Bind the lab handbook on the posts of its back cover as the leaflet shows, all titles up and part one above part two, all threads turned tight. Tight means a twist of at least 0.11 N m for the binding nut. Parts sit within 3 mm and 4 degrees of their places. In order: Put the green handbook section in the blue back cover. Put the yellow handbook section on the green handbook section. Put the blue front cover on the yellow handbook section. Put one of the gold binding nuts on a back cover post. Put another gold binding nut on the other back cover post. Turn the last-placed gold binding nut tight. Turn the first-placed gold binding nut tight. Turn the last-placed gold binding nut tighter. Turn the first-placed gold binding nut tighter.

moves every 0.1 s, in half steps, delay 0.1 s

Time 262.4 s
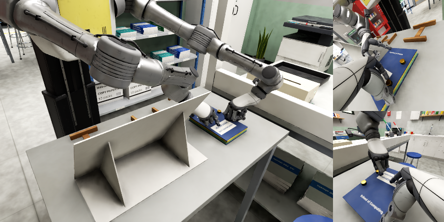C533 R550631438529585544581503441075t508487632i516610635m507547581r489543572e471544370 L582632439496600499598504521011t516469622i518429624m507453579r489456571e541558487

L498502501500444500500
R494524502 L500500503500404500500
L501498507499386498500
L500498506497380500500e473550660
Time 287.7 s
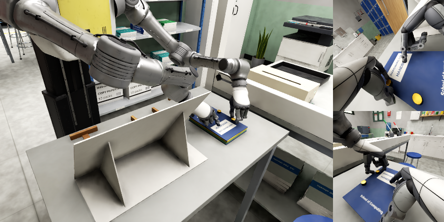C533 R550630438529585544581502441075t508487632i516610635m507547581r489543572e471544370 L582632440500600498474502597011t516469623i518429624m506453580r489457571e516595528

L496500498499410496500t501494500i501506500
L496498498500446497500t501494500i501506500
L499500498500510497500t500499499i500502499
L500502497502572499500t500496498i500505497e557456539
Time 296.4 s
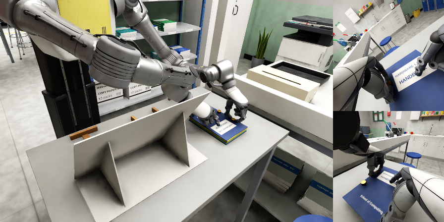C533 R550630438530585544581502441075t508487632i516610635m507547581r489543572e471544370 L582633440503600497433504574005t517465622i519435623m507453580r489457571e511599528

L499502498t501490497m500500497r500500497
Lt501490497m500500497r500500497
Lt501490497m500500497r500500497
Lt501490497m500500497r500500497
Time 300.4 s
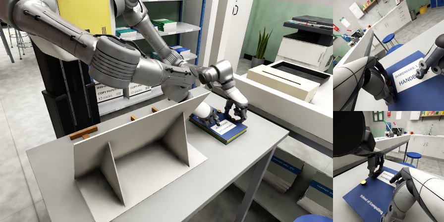C533 R550630438530585544581502441075t508487632i516610635m507547581r489543572e471544370 L582633440502600498426503567012t516469622i518429624m507453578r489456571e511599528

Li500501500m500500502
L499500498t500499500
R496522501
hold
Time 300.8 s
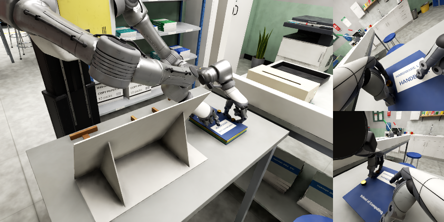C533 R550630438530585544581502441075t508487632i516610635m507547581r489543572e471544370 L582633440503600498426503567013t516470622i518429624m507453580r489456571e511599528

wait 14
Ri497488502
hold
hold
hold
hold
hold
hold
hold
hold
hold
hold
hold
hold
hold
L500498500500502500500t500498500i500502500
Lt501495500i501505500
L502498499t501495500i501505500
L500498497500498500500t501494500i501506500
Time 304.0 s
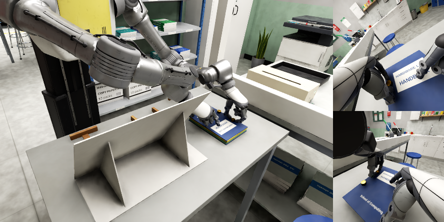C533 R550630438530585544581502441075t508487632i516610635m507547581r489543572e471544370 L582633440503600498426503568007t517466623i518433624m507453580r489456571e511599528

Lt500499500i500506500
L499500498500506500500i500506500
L500502497500546500500t501494498i501505498m500500499
L502502499500590500500t502484495i503512493m500500497r500500497
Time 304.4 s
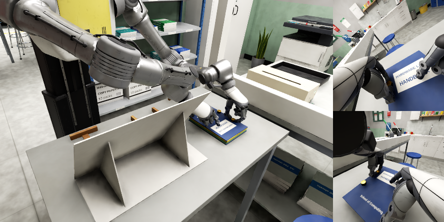C533 R550630438530585544581502441075t508487632i516610635m507547581r489543572e471544370 L582633439502600498434503575005t517466623i518436625m507453580r489456571e514597530

L501500502500612500500t503476490i504518488m500500496
L504500502498610501500t502481493i503515491m500500498r500500498e585408504
R496524501 L504496499497582503500t500495498i500505498m500500501r500500501
L503496497497550503500t499502501i499500501m500500503r500500503
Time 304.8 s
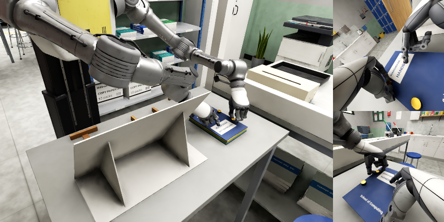C533 R550630438530585544581502441075t508487632i516610635m507547581r489543572e471544370 L582633440501600497495503600003t517464622i520437623m507453577r489456569e527583535

L502496499498524501500t499503501i498499501
Li499499500
Lt500502500i500499500
L500500500501492502500t500503500i500497500
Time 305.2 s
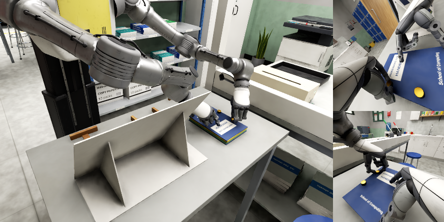C533 R550630438530585544581502441075t508487632i516610635m507547581r489543572e471544370 L582632439500600496511504599007t517467623i518435624m507453580r489456571e531578532

L500502500501452502500t499504499i499493499
L498502501500410500500t501496499i500501499e445558525
L496500501499388498500t501494500i500501500
L496498498499390498500t501495500i499500500
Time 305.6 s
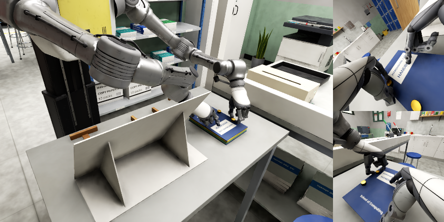C533 R550630438530585544581502441075t508487632i516610635m507547581r489543572e471544370 L582633440500600497469503595010t517468622i518431624m507453580r489456571e526583535

L497498497500416497500t501495500i500498500
L497500497500450497500t501496498i501505498
L499500498500476497500t501487495i502515494m500500498r500500497
L500500497502500499500t502480492i504521490m500500496
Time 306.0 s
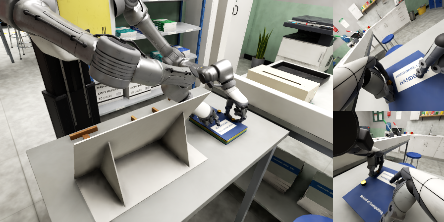C533 R550630438530585544581502441075t508487632i516610635m507547581r489543572e471544370 L582632440502600497427503568005t517465622i519434623m507453580r489456571e514597531

L500500497502546499500t502479491i504519489r500500497
L500502497502590499500t502478491i503518490m500500497r500500497e566430541
L500504497500612500500t502478491i501517491m500500497r500500497
L502504499500612503500t502483494i501513494r500500498e581410497
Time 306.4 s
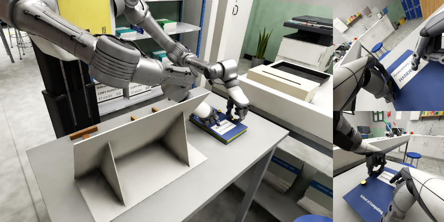C533 R550630438530585544581502441075t508487632i516610635m507547581r489543572e471544370 L582632440502600498469503595003t517464622i521437622m507453575r489456567e524585536

L502502499498582501500t501494498i500505498m500500501r500500501
L502502499498550501500t500501500i501500500r500500502
L500502500498522501500i501499500
L500502500i500499500
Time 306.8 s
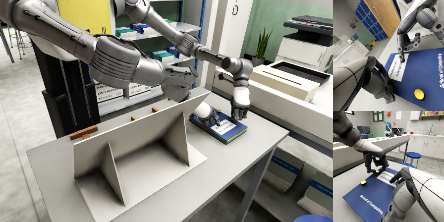C533 R550630438530585544581502441075t508487632i516610635m507547581r489543572e471544370 L582632439500600496510504599005t517466622i520436622m507453576r489456568e532577533

Lt500501500i500499500
R494522502 L500502500501494502500t499503500i500497501
L500502500503466500500i500496501
L498502501502434499500
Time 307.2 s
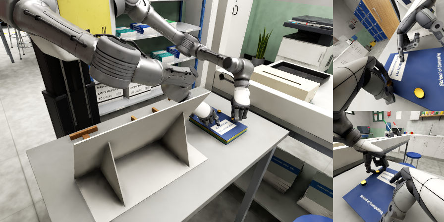C533 R550630438530585544581502441075t508487632i516610635m507547581r489543572e471544370 L583632440500600497506503600008t517468622i520434622m507453576r489456568e532577533

L496498501499416498500m500500501r500500501
L496498498499412498500i499499500m500500503r500500502
L497500497499412498500i498498501r500500503e433578471
L497500497499416498500m500500503
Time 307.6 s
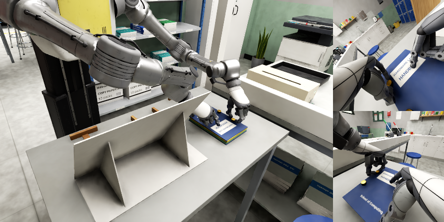C533 R550630438530585544581502441075t508487632i516610635m507547581r489543572e471544370 L582632440501600498451503587011t516469622i520431623m507453578r489456569e523586537

L497500500500444497500
hold
hold
hold
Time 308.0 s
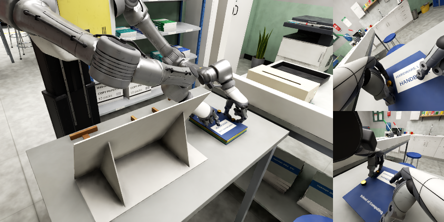C533 R550630438530585544581502441075t508487632i516610635m507547581r489543572e471544370 L582632440503600498426504567011t516469622i518429624m507453580r489456571e514597531

L499500498
L499500498500500500500
hold
hold
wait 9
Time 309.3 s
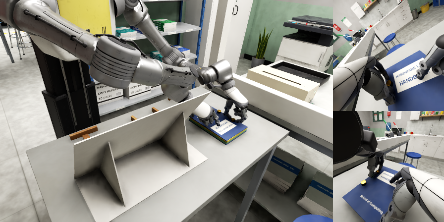C533 R550630438530585544581502441075t508487632i516610635m507547581r489543572e471544370 L582633440503600498426504567011t516469622i518429624m507453580r489456571e514597531

L500498497500502500500
L500496497500504500500t500499500i500502500
Lt501495500i500505500
hold
Lt501495500i501505500
